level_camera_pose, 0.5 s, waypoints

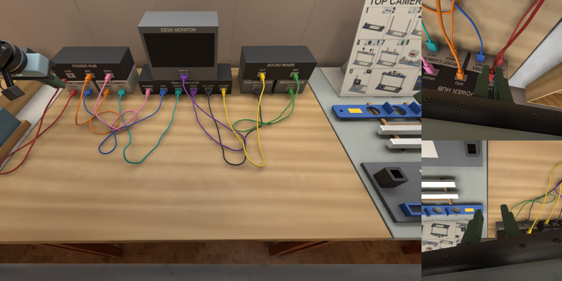R 388 200 253, -7 97 25, -97 0 -26, 32. L -465 333 466, 0 86 50, -100 0 -1, 11. Base. Head 0 53. Camera 433, 0 80 60, 100 0 0
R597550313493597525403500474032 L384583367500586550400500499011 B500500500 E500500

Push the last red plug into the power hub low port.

L384583368500586551400500499000 E500499
